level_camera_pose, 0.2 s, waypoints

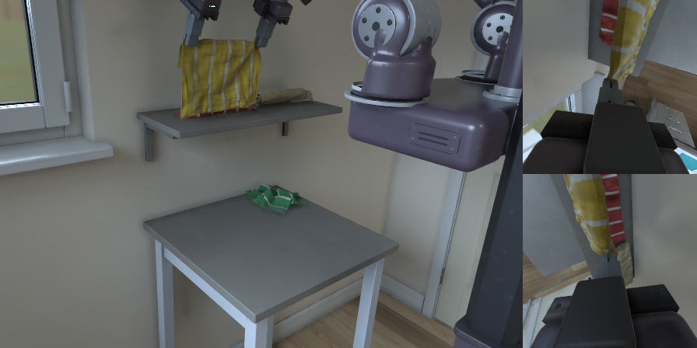R 3 80 1232, -27 91 33, -58 -42 70, 2. L -165 74 1089, -28 90 33, 57 43 -70, 2. Base. Camera 1407, 2 35 94, 100 -5 0
R501520558473591533442458570002 L459519522472590533557543430002 B500500500

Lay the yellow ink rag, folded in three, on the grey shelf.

R498520562473590533442457569000 L456518526472590533557544430001
